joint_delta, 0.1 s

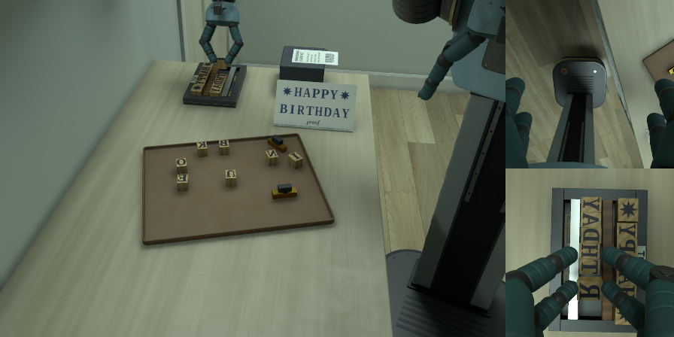R joints 52 132 -116 68 -11 67 148, 19 -691 77, 40 16 -90, 38 -93 0, 20, tips 19 -18 131, 19 18 131, -19 19 131, -19 -19 131. L joints 125 -1 -93 71 -56 98 -17, 403 -80 326, 0 0 -100, 0 -100 0, 112, tips 19 66 131, 19 -66 131, -19 -66 131, -19 66 131. Torso joints 647. Base. Camera 1010 -82 629, -70 -37 -61, -47 88 1

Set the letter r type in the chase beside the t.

R504504495508499486508500t500500500i500500500m500491498r500508498 L501500500500500500500500 B500500500
